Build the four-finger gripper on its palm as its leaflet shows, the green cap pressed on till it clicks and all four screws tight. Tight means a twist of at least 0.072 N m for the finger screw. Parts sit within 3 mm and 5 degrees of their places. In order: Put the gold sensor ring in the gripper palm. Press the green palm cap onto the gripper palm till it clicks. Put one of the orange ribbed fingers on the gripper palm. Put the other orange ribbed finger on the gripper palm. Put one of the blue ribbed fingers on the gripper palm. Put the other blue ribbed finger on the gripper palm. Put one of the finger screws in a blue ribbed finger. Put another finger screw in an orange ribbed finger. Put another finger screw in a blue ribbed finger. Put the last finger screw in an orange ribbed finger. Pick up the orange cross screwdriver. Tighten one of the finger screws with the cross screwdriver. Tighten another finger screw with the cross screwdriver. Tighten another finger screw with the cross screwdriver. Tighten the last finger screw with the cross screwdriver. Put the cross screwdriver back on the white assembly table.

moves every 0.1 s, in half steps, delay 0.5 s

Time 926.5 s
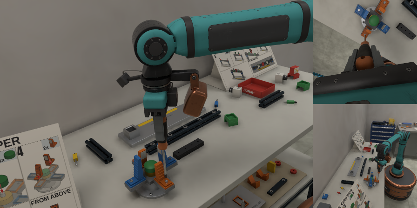C528 R493600398500600500513500599031

R504508498
R504508499
R502508500500506500500
R502504500500544500500
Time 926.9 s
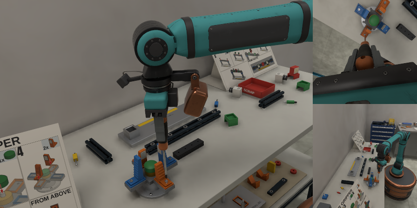C528 R494601398500600500513500599031

R502502500500588498500
R502502500500624498500
R503502501499640498500
R503502501499646498500
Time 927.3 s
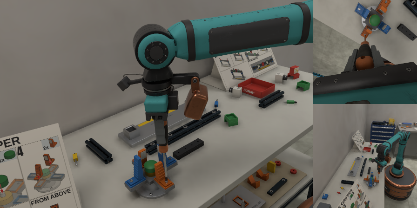C528 R494602398499600500513500599031

R504502502499650498500
R504502501498650499500
R504500500500652500500
R504500499500650500500
